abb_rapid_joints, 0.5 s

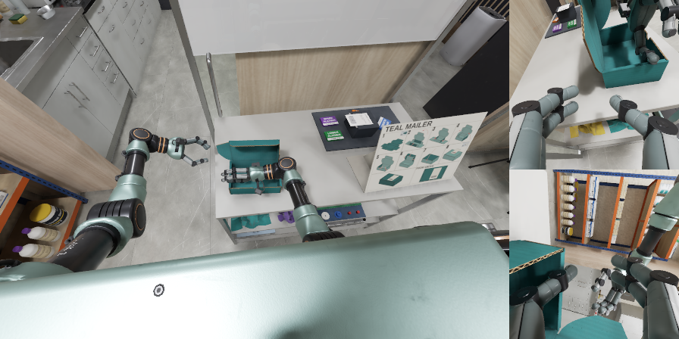R joints 8 -8 70 72 -82 -112, 454 57 106, 4 98 -20, -18 20 96, 43, tips 0 -30 145, 12 30 146, -12 30 146. L joints 33 11 48 67 -90 -29, 582 145 115, 4 -85 -53, -95 13 -28, 40, tips 0 29 145, 12 -28 146, -12 -28 146. Torso joints 830. Base. Head -7 60. Camera 116 -8 754, 49 -6 -87, -12 -99 0
T_ROB_R: MoveAbsJ [7.8,-8.2,69.7,71.5,-82.3,-111.8], vmax, fine, tool0;
T_ROB_R: g_MoveTo 43.0;
T_ROB_R: Set_thumb [0.0,-30.3,144.6];
T_ROB_R: Set_index [11.5,29.9,146.3];
T_ROB_R: Set_middle [-11.5,29.6,146.3];
T_ROB_L: MoveAbsJ [33.1,11.0,48.2,67.2,-89.6,-28.5], vmax, fine, tool0;
T_ROB_L: g_MoveTo 39.9;
T_ROB_L: Set_thumb [0.0,29.0,145.3];
T_ROB_L: Set_index [11.5,-27.7,146.3];
T_ROB_L: Set_middle [-11.5,-28.2,146.1];
Set_torso [829.9];
Set_base [0.0,0.0,0.0];
Set_head [-6.9,60.3];

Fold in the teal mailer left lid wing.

T_ROB_R: MoveAbsJ [8.0,-7.9,67.7,71.6,-82.0,-112.6], vmax, fine, tool0;
T_ROB_R: g_MoveTo 69.5;
T_ROB_R: Set_thumb [0.0,-56.7,145.3];
T_ROB_R: Set_index [11.5,30.2,146.4];
T_ROB_R: Set_middle [-11.5,30.0,146.3];
T_ROB_L: MoveAbsJ [38.6,9.7,37.3,71.4,-82.0,-16.1], vmax, fine, tool0;
T_ROB_L: g_MoveTo 40.0;
T_ROB_L: Set_thumb [0.0,29.1,145.2];
T_ROB_L: Set_index [11.5,-27.8,146.3];
T_ROB_L: Set_middle [-11.5,-28.3,146.1];
